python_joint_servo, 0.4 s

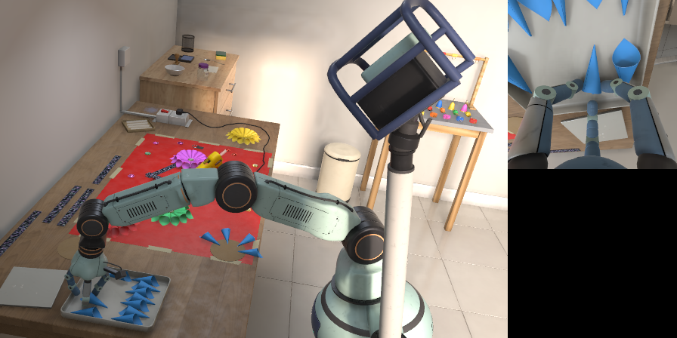R joints -14 54 49 -6 60 -33, 658 154 773, 11 -2 -99, 65 76 6, 32, tips 0 -24 148, 19 11 146, -23 14 147. Torso joints 158. Base. Camera 218 1137 1722, 4 -89 -45, -99 -11 13
arm.servo_j([-0.239, 0.941, 0.859, -0.105, 1.050, -0.579])
arm.gripper.move(0.032)
arm.move_thumb(0.000, -0.024, 0.148)
arm.move_index(0.019, 0.011, 0.146)
arm.move_middle(-0.023, 0.014, 0.147)
torso.move(0.158)
base.move(0.000, 0.000, 0.000)

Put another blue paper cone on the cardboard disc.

arm.servo_j([-0.240, 0.930, 0.859, -0.104, 1.060, -0.580])
arm.gripper.move(0.029)
arm.move_thumb(0.000, -0.022, 0.147)
arm.move_index(0.016, 0.008, 0.145)
arm.move_middle(-0.024, 0.014, 0.147)
